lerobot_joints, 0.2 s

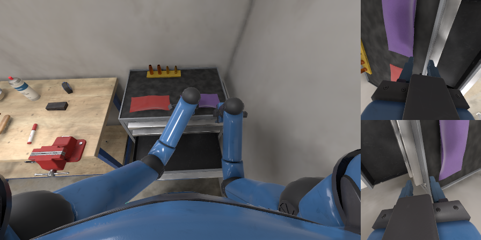R joints 2 8 120 1 -104 -91, 529 -230 1016, 41 -1 -91, 91 -1 41, 46. L joints -35 28 93 -13 -101 -61, 572 -66 1027, 38 0 -92, -92 1 -38, 38. Torso joints 744. Base. Camera 100 -3 1657, 54 -3 -84, -5 -100 0
{"right_j1.pos": 2.1, "right_j2.pos": 7.6, "right_j3.pos": 120.5, "right_j4.pos": 0.5, "right_j5.pos": -103.9, "right_j6.pos": -90.9, "right_grip.pos": 49, "left_j1.pos": -34.7, "left_j2.pos": 27.7, "left_j3.pos": 92.7, "left_j4.pos": -12.6, "left_j5.pos": -101.2, "left_j6.pos": -60.8, "left_grip.pos": 41, "t1.pos": 743.9, "forward.pos": 0.0, "left.pos": 0.0, "turn_left.pos": 0.0}

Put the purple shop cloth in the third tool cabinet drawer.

{"right_j1.pos": 3.0, "right_j2.pos": 19.4, "right_j3.pos": 107.0, "right_j4.pos": 0.2, "right_j5.pos": -110.7, "right_j6.pos": -91.5, "right_grip.pos": 44, "left_j1.pos": -31.5, "left_j2.pos": 34.9, "left_j3.pos": 81.6, "left_j4.pos": -7.4, "left_j5.pos": -103.7, "left_j6.pos": -61.9, "left_grip.pos": 41, "t1.pos": 744.0, "forward.pos": -0.2, "left.pos": 0.0, "turn_left.pos": 0.0}
